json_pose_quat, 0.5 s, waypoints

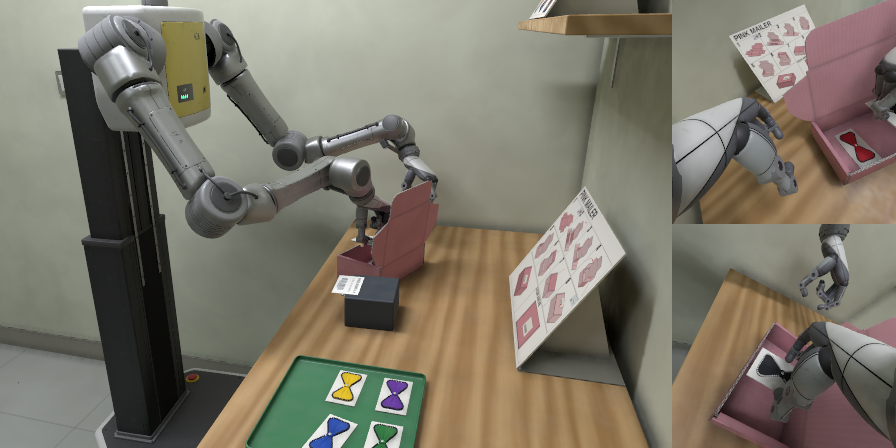R 579 44 903, 0 0 -100, 46 89 0, 29, tips 15 20 122, 16 81 124, 7 48 68, -11 47 60. L 678 241 938, -15 -27 -95, -89 46 0, 25, tips 15 -22 122, 17 -79 123, 7 -47 80, -11 -43 72. Base. Camera 764 -1250 1430, -20 92 -35, 98 21 -1
{"right": {"position": [0.579, 0.044, 0.903], "rotation": [0.000, 0.238, 0.971, -0.002], "gripper": 0.029, "thumb": [0.015, 0.020, 0.122], "index": [0.016, 0.081, 0.124], "middle": [0.007, 0.048, 0.068], "ring": [-0.011, 0.047, 0.060]}, "left": {"position": [0.678, 0.241, 0.938], "rotation": [0.135, 0.512, -0.844, 0.079], "gripper": 0.025, "thumb": [0.015, -0.022, 0.122], "index": [0.017, -0.079, 0.123], "middle": [0.007, -0.047, 0.080], "ring": [-0.011, -0.043, 0.072]}, "base": [0.000, 0.000, 0.000]}

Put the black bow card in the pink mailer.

{"right": {"position": [0.584, 0.039, 0.867], "rotation": [0.000, 0.239, 0.971, -0.002], "gripper": 0.014, "thumb": [0.016, 0.032, 0.120], "index": [0.018, 0.068, 0.120], "ring": [-0.011, 0.046, 0.061]}, "left": {"position": [0.678, 0.241, 0.937], "rotation": [0.134, 0.513, -0.844, 0.078], "index": [0.017, -0.078, 0.123], "middle": [0.007, -0.047, 0.081]}}
